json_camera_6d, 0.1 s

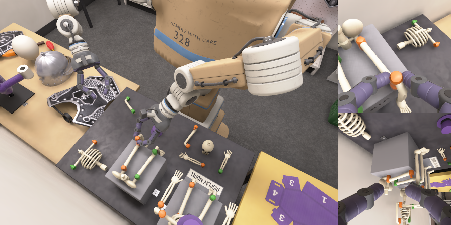R -251 -69 717, 34 92 20, 90 -38 23, 26, tips 0 -22 146, 0 21 146. L -105 88 685, -64 62 45, -46 -78 43, 10, tips 0 16 146, 0 -11 146. Base. Camera 832, 0 -51 -86
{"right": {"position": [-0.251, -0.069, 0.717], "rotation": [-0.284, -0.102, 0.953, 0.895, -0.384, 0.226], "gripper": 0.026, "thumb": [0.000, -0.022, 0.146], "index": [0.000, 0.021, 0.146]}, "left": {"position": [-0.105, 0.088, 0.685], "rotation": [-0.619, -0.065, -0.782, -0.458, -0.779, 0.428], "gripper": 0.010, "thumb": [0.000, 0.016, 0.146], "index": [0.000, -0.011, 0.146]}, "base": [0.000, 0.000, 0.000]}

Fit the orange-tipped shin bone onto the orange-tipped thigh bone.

{"right": {"position": [-0.251, -0.069, 0.718], "rotation": [-0.284, -0.103, 0.953, 0.895, -0.384, 0.226], "gripper": 0.026, "thumb": [0.000, -0.022, 0.146], "index": [0.000, 0.021, 0.146]}, "left": {"position": [-0.104, 0.089, 0.688], "rotation": [-0.618, -0.065, -0.783, -0.458, -0.780, 0.427], "gripper": 0.000, "thumb": [0.000, 0.003, 0.141], "index": [0.000, 0.008, 0.137]}, "base": [0.000, 0.000, 0.000]}
